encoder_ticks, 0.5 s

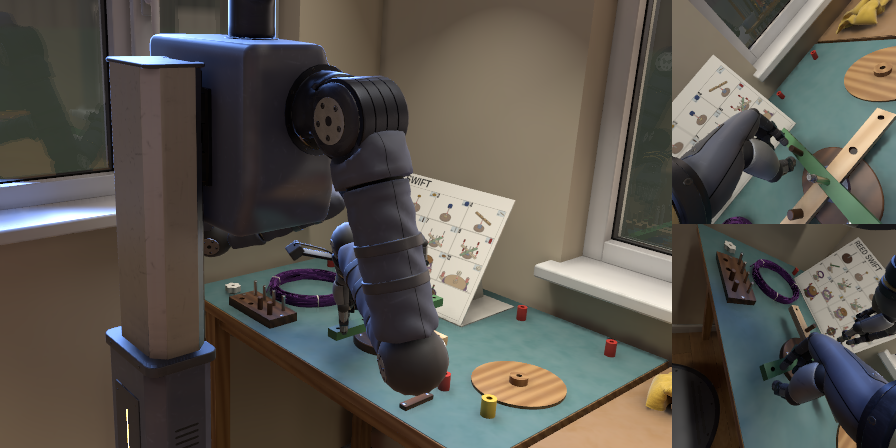R joints 1 23 -60 127 -1 -72 22, 277 16 81, 0 -1 -100, 72 70 0, 9, tips 15 30 124, 15 64 125, 6 43 75, -10 40 66, -21 39 59. L joints 12 15 -39 115 4 -76 25, 464 35 127, 6 -3 -100, -94 35 -7, 10, tips 15 -30 124, 15 -65 126, 7 -44 67, -10 -41 60, -22 -40 54. Torso joints 778. Base. Camera -588 -953 658, 63 73 -28, 76 -64 4
2055,2315,1363,3492,2032,1231,2295,9,15,30,124,15,64,125,6,43,75,-10,40,66,-21,39,59,2190,2217,1600,3354,2097,1178,2329,10,15,-30,124,15,-65,126,7,-44,67,-10,-41,60,-22,-40,54,778,0,0,2048

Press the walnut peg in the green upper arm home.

2054,2314,1363,3490,2031,1233,2295,10,15,30,125,15,64,126,6,43,75,-10,40,66,-21,39,59,2168,2228,1597,3349,2088,1205,2332,10,15,-30,124,15,-64,125,7,-44,73,-10,-41,65,-22,-40,58,777,0,0,2048
